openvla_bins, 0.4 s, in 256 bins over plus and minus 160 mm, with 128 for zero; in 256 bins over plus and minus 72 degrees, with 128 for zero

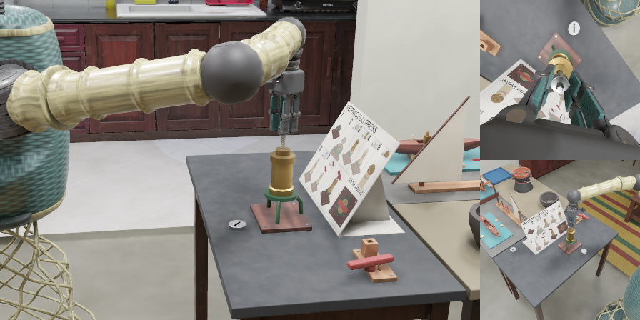R 112 -90 1792, -3 94 34, -59 -29 75, 28. Camera 791, 2 -94 -34

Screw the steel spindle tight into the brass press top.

128 129 129 126 202 154 39
